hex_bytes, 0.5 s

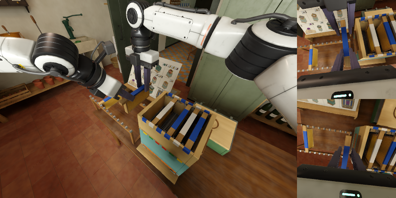R -26 283 377, 0 100 0, 77 0 -64, 36. L -81 286 311, 37 82 44, 77 0 -63, 19. Base. Camera 649, 0 69 72, 100 0 0

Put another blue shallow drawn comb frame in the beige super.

800800800800800800FF6800800800806809806FFF800800800
